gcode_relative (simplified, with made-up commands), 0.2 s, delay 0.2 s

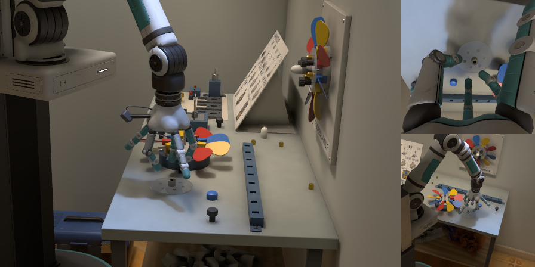R 508 -96 74, 0 4 -100, 39 92 4, 48, tips 0 -32 147, 113 -37 129, 19 26 147, -18 26 146, -113 -37 129. Camera 1183 -1358 614, -40 86 -31, 90 43 3

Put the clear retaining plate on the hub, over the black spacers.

G91 G1 X0.7 Y-0.7 Z-12.5 A-0.2 B-0.2 C7.1 S48.3
